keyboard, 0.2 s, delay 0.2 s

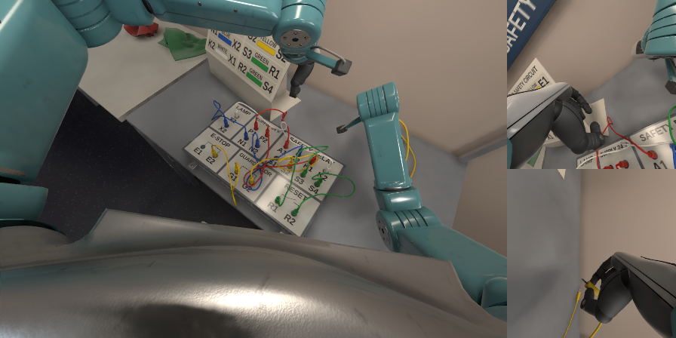R 395 425 375, 63 77 -10, 16 -1 99, 1, tips 17 34 106, 19 57 107, 7 44 63. L 115 303 380, -3 100 2, -44 1 -90, 11, tips 18 -28 106, 17 -66 107, 6 -43 74. Base. Camera 1353, 0 90 44, 100 0 0

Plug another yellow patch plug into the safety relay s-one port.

R> a17 r12 s1 q6 l5 x1 L> d11 r7 s1 e1
